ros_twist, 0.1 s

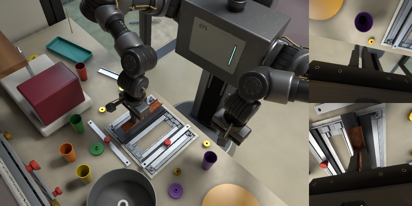R 507 -73 82, 1 0 -100, -12 -99 0, 7. L 395 224 122, 0 0 -100, -11 -99 0, 8. Base. Camera 855 281 886, -46 -35 -82, -64 77 3

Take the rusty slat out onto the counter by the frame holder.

right_twist: {linear: {x: -0.025, y: -0.237, z: 0.000}, angular: {x: 0.00, y: 0.00, z: 0.00}}
right_gripper: {position: 0.013}
left_twist: {linear: {x: 0.000, y: 0.000, z: 0.000}, angular: {x: 0.00, y: 0.00, z: 0.00}}
left_gripper: {position: 0.009}
cmd_vel: {linear: {x: 0.000, y: 0.000}, angular: {z: 0.00}}
